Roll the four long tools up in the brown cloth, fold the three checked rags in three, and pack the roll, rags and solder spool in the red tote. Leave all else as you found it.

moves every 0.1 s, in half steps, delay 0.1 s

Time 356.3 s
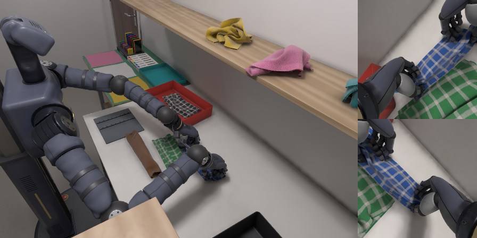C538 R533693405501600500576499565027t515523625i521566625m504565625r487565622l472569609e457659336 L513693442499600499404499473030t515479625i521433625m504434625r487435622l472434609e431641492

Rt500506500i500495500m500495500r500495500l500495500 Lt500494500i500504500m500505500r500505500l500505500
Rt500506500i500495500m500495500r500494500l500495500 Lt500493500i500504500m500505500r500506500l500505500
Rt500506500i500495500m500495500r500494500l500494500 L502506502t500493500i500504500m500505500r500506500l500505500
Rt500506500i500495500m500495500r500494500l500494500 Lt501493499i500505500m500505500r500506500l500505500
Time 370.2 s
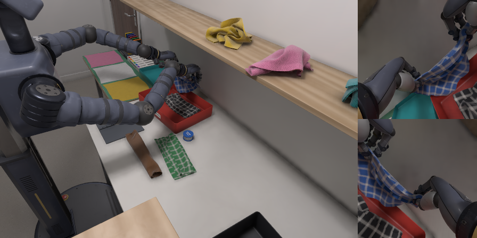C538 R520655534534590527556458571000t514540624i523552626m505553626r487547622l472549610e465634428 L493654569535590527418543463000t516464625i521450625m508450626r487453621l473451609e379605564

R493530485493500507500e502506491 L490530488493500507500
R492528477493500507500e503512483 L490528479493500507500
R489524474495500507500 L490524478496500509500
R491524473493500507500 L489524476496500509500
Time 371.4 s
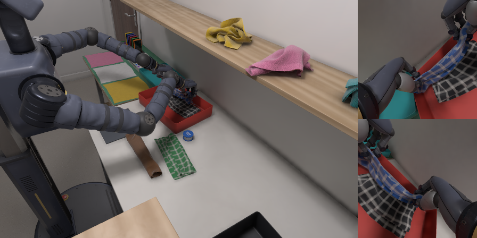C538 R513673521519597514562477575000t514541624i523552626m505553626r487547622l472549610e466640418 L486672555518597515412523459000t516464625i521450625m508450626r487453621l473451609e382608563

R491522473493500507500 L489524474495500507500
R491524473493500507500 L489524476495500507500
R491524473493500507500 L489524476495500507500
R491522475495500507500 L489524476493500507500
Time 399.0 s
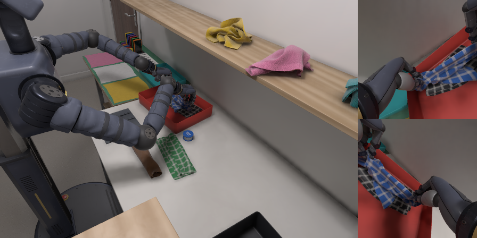C538 R510673508515598515569479569000t514544625i521555627m503552627r487547621l472549609e468645405 L484673547519597511417522450000t516460625i522449626m508450627r487453622l472451609e383610562

R476528480488500512500 L471528477492500514500
R478526482488500512500 L471526477490500514500e502496500
R481522483488500512500 L474524479491500516500
R483518485488500512500 L478520482491500516500
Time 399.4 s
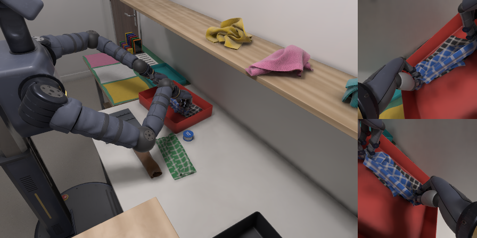C538 R504680503506600506570491570000t514544625i521555627m503553627r487547621l472549609e467646404 L477680542509599505415510449000t516460625i522449626m508450627r487453622l472451609e382611562

R485514486488500510500 L481518483491500516500
R488512488490500510500 L483514487490500514500
R490510490490498510500 L488510490492500514500
R490508492490498510500 L490508492492500512500
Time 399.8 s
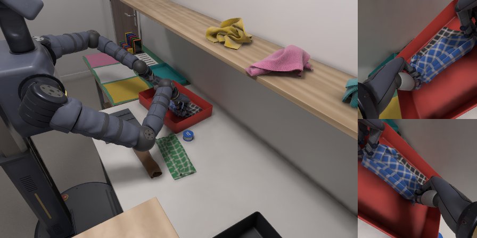C538 R501684500498600498571503571000t514544625i521555627m503553627r487547621l472549609e467646405 L473684538498600498414497448000t516460625i522449626m508450627r487453622l472451609e383611562

R493504495493500507500 L493506493494500509500
R495504497495500505500 L493504495497500507500
R498502498496500503500 L495502497499500504500
hold
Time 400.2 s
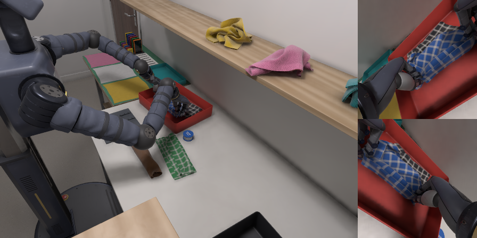C538 R499685498492599492570512571000t514544625i521555627m503553627r487547621l472549609e467645407 L471685536490599494415489449000t516460625i522449626m508450627r487453622l472451609e385611561

hold
hold
R502500500 L502502502498500502500
R502502500498500502500 L502506502497500505500
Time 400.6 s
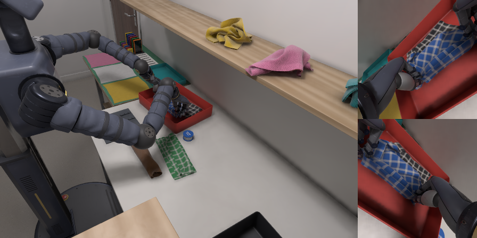C538 R499685498491599491570512571000t514544625i521555627m503553627r487547621l472549609e467645407 L470685536489599494415488449000t516460625i522449626m508450627r487453622l472451609e385611561

R502506502 L502508502497500505500
R502506502496500503500 L502512502497500505500
R502508502496500503500 L502514502497500505500
R503508504 L505514503
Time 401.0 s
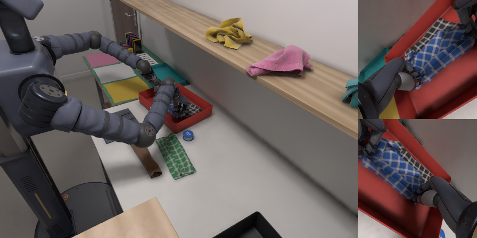C538 R499686498489599489570515570000t514545625i521555627m503553627r487547621l472549609e467644408 L471688536486599491416483449000t516460625i522449626m508450627r487453622l472451609e386612560

R503508504 L505514505
R502506502 L505512503
R502504500 L502508502
hold
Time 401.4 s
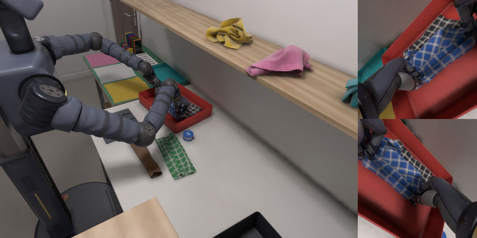C538 R500688499489599489570516570000t514545625i521555627m503553627r487547621l472549609e467644409 L472690537485598491416482449000t516460625i522449626m508450627r487453622l472451609e387613559

R500500500
hold
Lt504463481
Lt503474487i498515493m496507494r500495500l499496501
Lt500494496i499499498m497496497r500487500l499490501
Lt499509500i499488500m497486500r499484500l500484500
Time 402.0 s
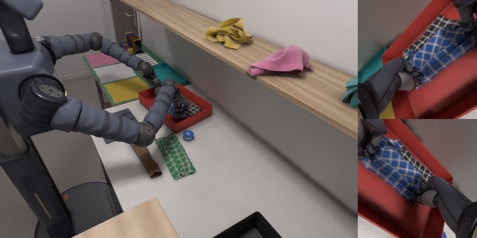C538 R500688499489599489570516570000t514545625i521555627m503553627r487547621l472549609e467644410 L472690537485598491416482449000t516459625i524449626m505449627r487451622l472449610e387613559

Lt499513500i497487499m500487499r500490500l501487500
Lt500515501i497486499m499488499r500492500l501492499
Lt500507500i499494500m500496499l501496500
Li500499500
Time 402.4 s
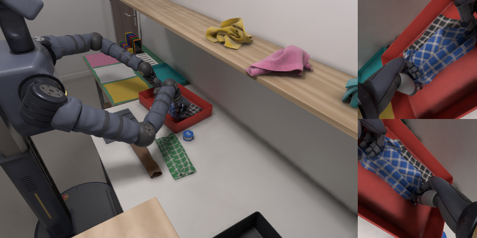C538 R500688499489599489570516570000t514545625i521555627m503553627r487547621l472549609e467644409 L472691537485598491416482449022t515471624i521435625m504435625r487437622l472434609e387613559

Li501501501m500501501l500499500
Lt500499500
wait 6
L500492498502500498500t500501501i500499500m500499500r500499500l500499500
L498486498503500493500
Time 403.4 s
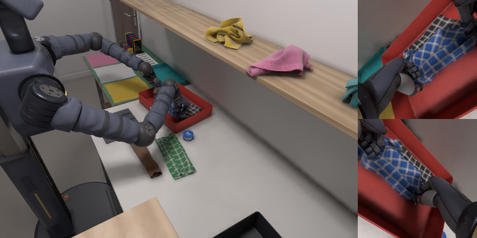C538 R500688499489599489570516570000t514545625i521555627m503553627r487547621l472549609e467644410 L472691537485598491416482449021t515471624i521435626m504435626r487435622l472433609e387613559

L496482499504500491500t500501500
L495482495504500491500e489486508
L493484495506500491500e493490505
L493488497507500493500
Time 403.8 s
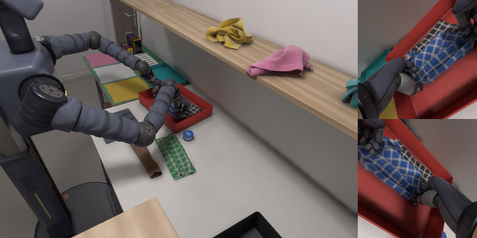C538 R500688499489599489570516570000t514545625i521555627m503553627r487547621l472549609e467645410 L472687536491599493415489449023t515472624i521434626m504434626r487434622l472432609e385612561

L493490495505500493500
L491490496504500491500
L491494496504500491500
L493496497505500493500
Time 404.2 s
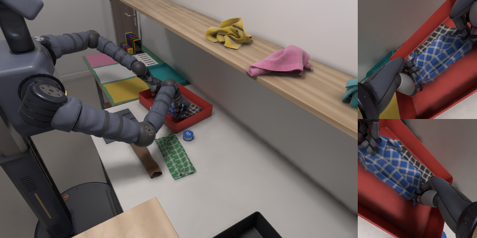C538 R500688499489599489570516570000t514545625i521555627m503553627r487547621l472549609e467644410 L470685536497600498414497448023t515472624i521434626m504434626r487434622l472432609e382611562

L498498498
hold
hold
L500502500t500495500i500505500m500505500r500505500l500505500
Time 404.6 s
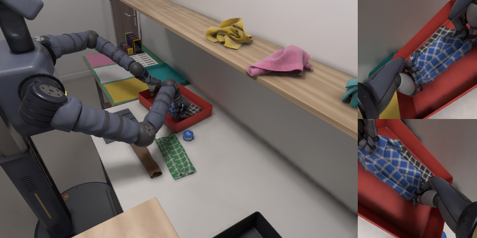C538 R500688499489599489570516570000t514545625i521555627m503553627r487547621l472549609e467644410 L470684535500600500414500448023t515472624i521434626m504434626r487434622l472432609e381612562

L498506502502498498500
L499508504502496498500i500505500
L499510504502494498500t500496499i500503499m500502499
L501508504501494496500t501490497i499506498m500503498
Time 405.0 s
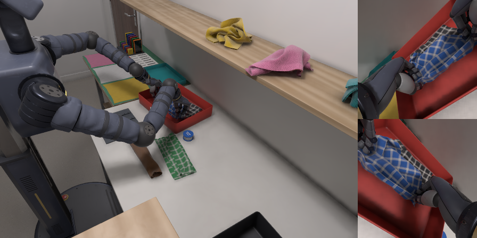C538 R500688499489599489570516570000t514545625i521555627m503553627r487547621l472549609e467644410 L469686536502600501416502447014t515468624i521439626m504439626r487439622l472437609e381613562

L499508504503494495500t500499500i499500500m500501500
L499508504t500502501i500499501
L498508502502496498500t500502501i500499501r500506500l500505500
Lt501495499i500504499m500502499l500506500
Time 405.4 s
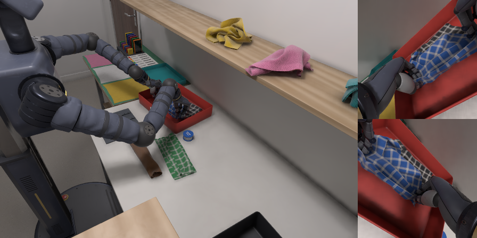C538 R500688499489599489570516570000t514545625i521555627m503553627r487547621l472549609e467644410 L469688537504600503418505443010t515465624i521440625m504440625r487439622l472437609e381614562

Lt501493498m500503499r500506500l500506500
Lt500496499m500502499
Lt500501500i501500500
Lt499503501i500499500r500501500
L502498500i500498501m500499501
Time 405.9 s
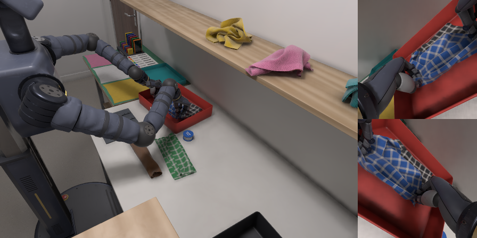C538 R500688499489599489570516570000t514545625i521555627m503553627r487547621l472549609e467644410 L469688537505600503418505443002t516460623i521444624m504442624r487446622l472444609e381615562

L502496498t500503501
L502496498l500501500
L504494497m500501500r500501500
hold
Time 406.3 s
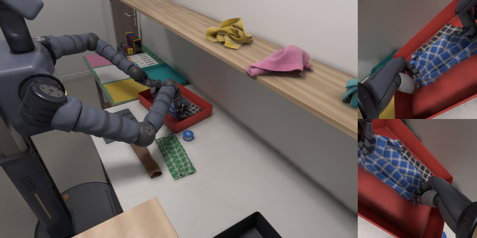C538 R500688499489599489570516570000t514545625i521555627m503553627r487547621l472549609e467644410 L470687537505600503418506443007t515464624i521442625m504441625r487446622l472444609e381615562

hold
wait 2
Lt500498500i500501500
Lt501488497i500507498m500503499
Lt502477491i499513495m500506497
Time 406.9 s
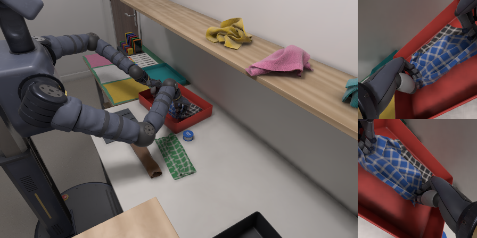C538 R500688499489599489570516570000t514545625i521555627m503553627r487547621l472549609e467644410 L470687537505600503418506443007t515464624i521442625m504442625r487447622l472445609e382615562

Lt504469484i499517492m501509496r500501500l500501500
Li499516493m501509496r500502500l500502500
hold
Li499517493
hold
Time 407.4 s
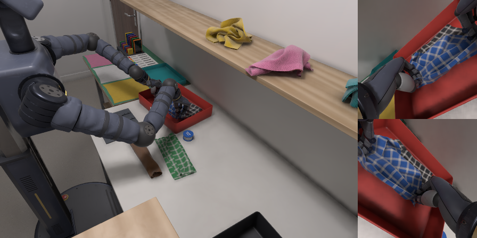C538 R500688499489599489570516570000t514545625i521555627m503553627r487547621l472549609e467644410 L470687537505600503418505443000t516457622i521444625m505445624r487449622l472446609e382615562

Li500518492l501501500
Lt505472486r500501500
Lm500508497
hold
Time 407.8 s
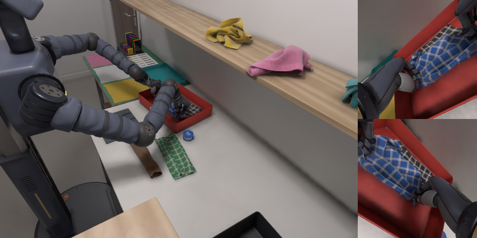C538 R500688499489599489570516570000t514545625i521555627m503553627r487547621l472549609e467644410 L470687537505600503418505443000t516457622i523444625m505444625r487449622l473447609e382615562

Li495518492m500511495l500501500
Lr500501500
Lt502474486i494519492m500511495
Ll500501500
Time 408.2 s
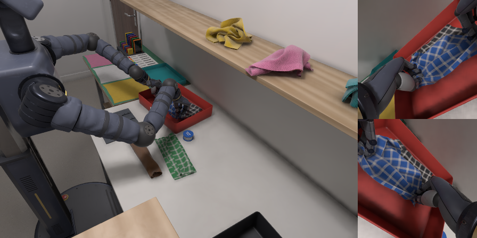C538 R500688499489599489570516570000t514545625i521555627m503553627r487547621l472549609e467644410 L470687537505600503418505443000t518454622i527445625m504445625r487450622l473448609e382615562

Lr500501500
Lm501509496l500501500
R500498500502500500500 L500496500
R498494500504500497500 L500488500502502500500
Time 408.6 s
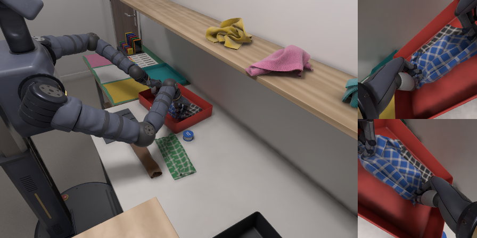C538 R500688499489599489570516570000t514545625i521555627m503553627r487547621l472549609e467644410 L470687537505600503418505443000t516451621i528447625m503446625r487451622l473449609e382615562

R498490498507500493500 L500480500502502498500
R497488496508500490500 L498476498501502496500
R497486496510500490500e506504477 L498474500503504495500
R500482498510500490500 L500474500503504495500e497482505
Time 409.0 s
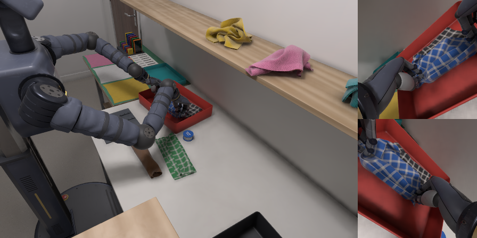C538 R500686499494600494570509571000t514545625i521555627m503553627r487547621l472549609e467646407 L470683537506600504418507444000t516451621i528447625m503447625r487451622l473450609e380613563

R500480498510500490500 L502474500503502495500
R498480498510500490500 L500474500503502495500
R498480498510500490500 L500472500505500493500
R498478498510500490500 L500474500505500493500
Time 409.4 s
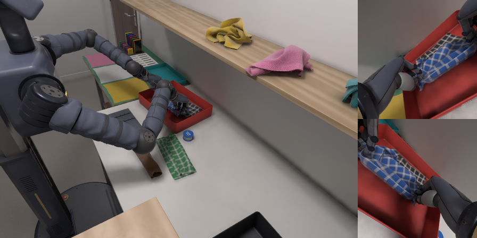C538 R500682499502600502570498571000t514544625i521555627m503553627r487547621l472549609e467647402 L470677537510599506417512446000t516451621i528447625m503447625r487451622l473450609e379610564

R497474496510500490500 L500476498505500493500
R499470496510500490500 L500474500505500493500
R502468498510500490500 L500474500505500493500
R500464500510500490500 L500474500504500491500
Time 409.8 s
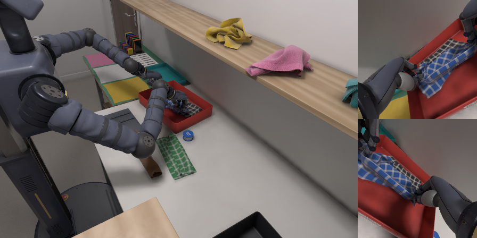C538 R500676499510599510570486570000t514544625i521555627m503553627r487547621l472549609e467648398 L470672537516598510418518446000t516451621i528447625m503447625r487451622l473450609e378609564

R500462500509500492500 L500474500504500491500
R502462500509500492500 L500474500505500493500
R504462499508500490500 L502476500505500493500
R504466499507500493500 L502478500505500493500
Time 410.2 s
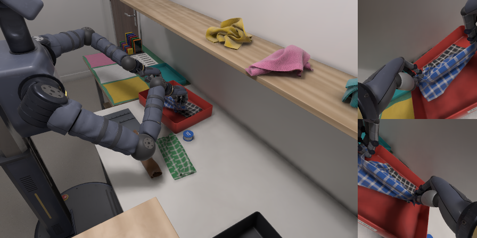C538 R500668499516597517569477569000t514544625i521555627m503553627r487547621l472549609e468647396 L471666537522597513419525447000t516451621i528447625m503447625r487451622l473450609e376608565

R502472502507500495500 L500482500503500495500e502490500
R500478502505500495500 L500486500503500495500
R500486500 L500492498
hold
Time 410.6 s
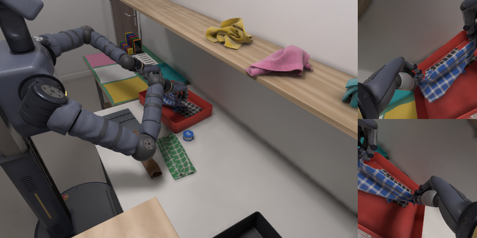C538 R501662499521595522567470568000t514544625i521555627m503553627r487547621l472549609e468647395 L471662537526595516420531448000t516451621i528447625m503447625r487451622l473450609e376607565

hold
hold
hold
R500490500504500497500 L500490500502500498500
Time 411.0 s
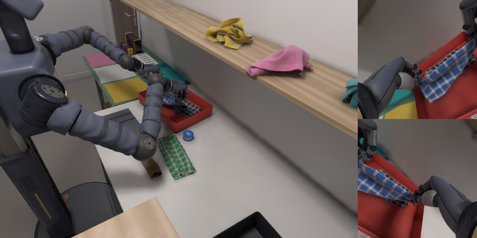C538 R501661499521595522567470568000t514544625i521555627m503553627r487547621l472549609e469647395 L471661537526595517420531448000t516451621i528447625m503447625r487451622l473450609e376607565

R500480500505500495500 L500480500503500495500
R502470498507500493500 L500470502505500493500
R504464499508498490500e508490490 L502462502508500488500
R504456501510498490500 L502456502510500486500
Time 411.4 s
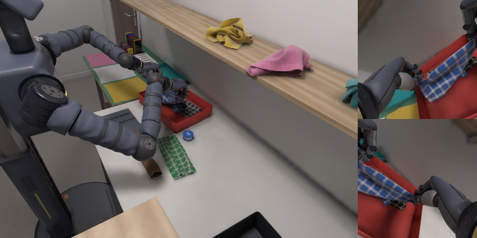C538 R501657499525594525566465566000t514544625i521555627m503553627r487547621l472549609e469646394 L471657537529594519421535449000t516451621i528447625m503447625r487451622l473450609e375606566

R504452501512498490500 L505452503508500486500
R506450501512498490500 L505450503508500486500e494484503
R509450502512500488500 L507450505510500486500e496484503
R511452502512500488500 L507452505510500486500e498490500
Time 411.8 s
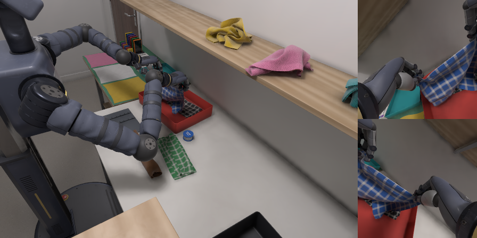C538 R503646500531589533562454564000t514544625i521555627m503553627r487547621l472549609e470644392 L473647538539589524426546451000t516451621i528447625m503447625r487451622l473450609e374603566

R509452504512500490500 L509452506510500486500e500486500
R511452506512500490500 L510452508508500488500e500484500
R514454508510500490500 L512454508508500488500
R516454509510500490500 L514454510508500488500
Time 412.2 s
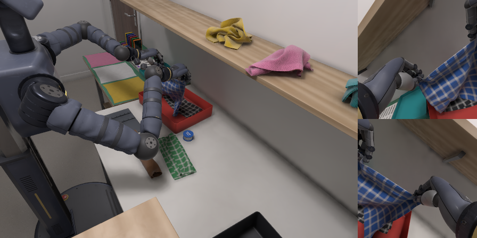C538 R505635501539583541557444559000t514544625i521555627m503553627r487547621l472549609e471643393 L475636540547583530431556455000t516451621i528447625m503447625r487451622l473450609e373600567

R518456509510500490500 L516456511508500488500
R516456511508500490500 L517456513508500488500
R516460511508500490500 L514460512506500491500
R514464510509500492500 L512464510504500491500
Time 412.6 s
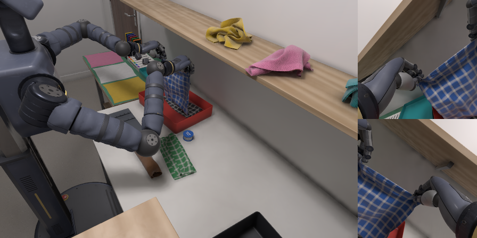C538 R509625504545576547553435555000t514544625i521555627m503553627r487547621l472549609e473640395 L479626543555576535436565459000t516451621i528447625m503447625r487451622l473450609e373599567

R512470508507500495500 L512470510504500491500e502490500
R510474508505500495500 L510476508505500493500e500490500
R509480506505500495500 L509480506503500495500e502494500
R507486505 L507484505503500495500e502496500
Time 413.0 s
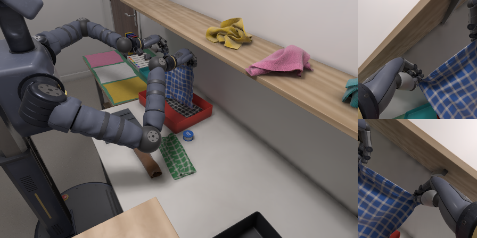C538 R512618506548571551550430551000t514544625i521555627m503553627r487547621l472549609e473638397 L482619545559571538440570461000t516451621i528447625m503447625r487451622l473450609e374597566

R505488503504500497500 L505488503
hold
L500498500
R500500500
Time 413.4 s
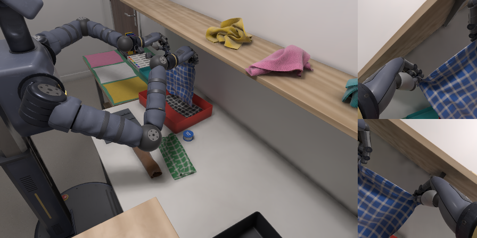C538 R513616507550569552548428550000t514544625i521555627m503553627r487547621l472549609e473638398 L483616546560570539442572462000t516451621i528447625m503447625r487451622l473450609e374596566

hold
hold
hold
hold
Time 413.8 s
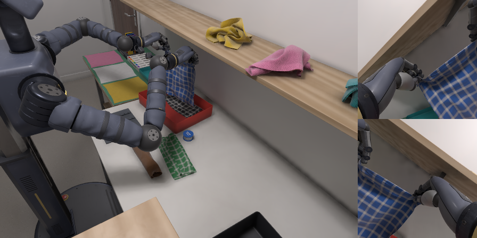C538 R513616507550569552548428550000t514544625i521555627m503553627r487547621l472549609e473638398 L483616546560570539442572462000t516451621i528447625m503447625r487451622l473450609e374596566

hold
hold
hold
hold
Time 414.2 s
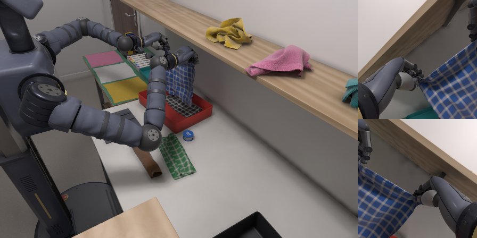C538 R513616507550569552548428550000t514544625i521555627m503553627r487547621l472549609e473638398 L483616546560570539442572462000t516451621i528447625m503447625r487451622l473450609e374596566

hold
hold
hold
hold
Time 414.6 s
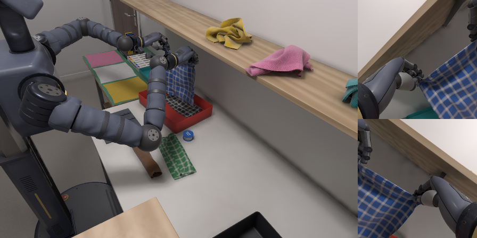C538 R513616507550569552548428550000t514544625i521555627m503553627r487547621l472549609e473638398 L483616546560570539442572462000t516451621i528447625m503447625r487451622l473450609e374596566

hold
hold
hold
R436528453493500507500e494520458 L439530448495500507500
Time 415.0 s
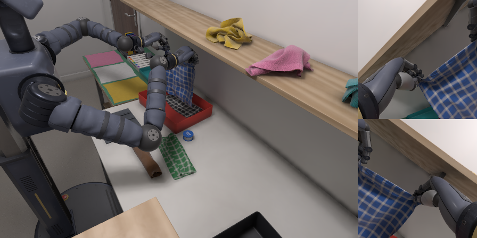C538 R513616507550569552548428550000t514544625i521555627m503553627r487547621l472549609e473638398 L483616546560570539442572462000t516451621i528447625m503447625r487451622l473450609e374596566

R375564408485500515500e482542424 L382564400489500516500
R367602401479500518500e469554420 L373600396486500523500
R393630420476500523500e463550434 L397630418483500530500e507546497
R443632458473500528500 L445632455480500532500e509542494
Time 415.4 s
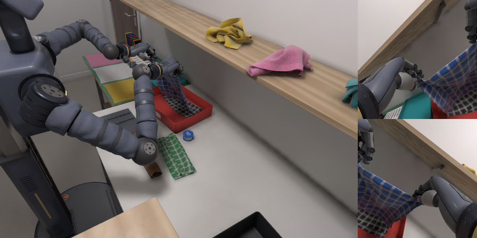C538 R493629492543578545554437556000t514544625i521555627m503553627r487547621l472549609e470646385 L463629530553578534435563458000t516451621i528447625m503447625r487451622l473450609e372601567

R484606489472500526500 L483608487479500530500e505528495
R498562500483500515500 L498562498488500521500
hold
R495500497
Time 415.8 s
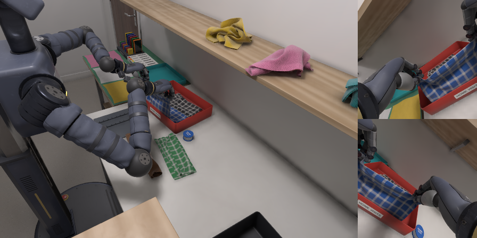C538 R485652486530590531563457565000t514545625i521555627m503553627r487547621l472549609e466650380 L456652524536590523424543451000t516451621i528447625m503447625r487451622l473450609e373607566

L497498496
R500500500
hold
L500502502
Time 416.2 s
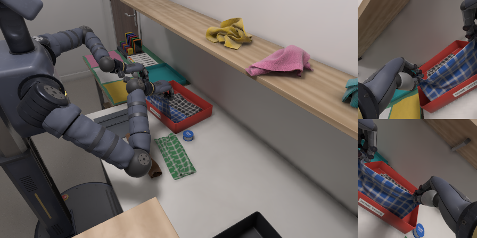C538 R485652485530590531563457565000t514545625i521555627m503553627r487547621l472549609e465650380 L455652523536591523424543451000t516451621i528447625m503446625r487451622l473450609e373607566

R500500500
L500500500
hold
hold
